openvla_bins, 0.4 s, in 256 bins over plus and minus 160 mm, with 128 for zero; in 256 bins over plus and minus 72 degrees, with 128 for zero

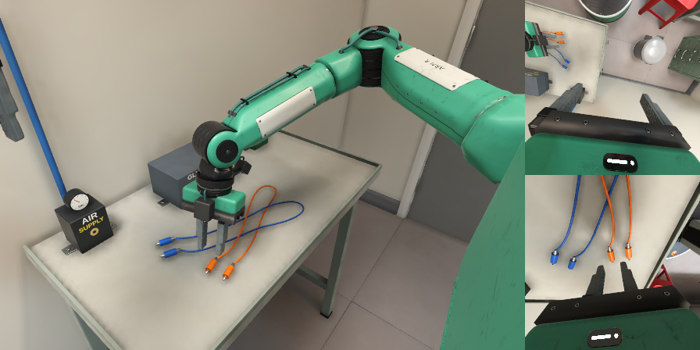R -102 139 652, -11 92 37, 93 23 -30, 30. L -292 -22 294, -2 83 56, -56 45 -70, 110. Base. Camera 544, 3 -83 -56

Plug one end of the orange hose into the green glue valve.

127 141 136 128 127 127 69 128 128 128 128 128 128 255 128 128 128
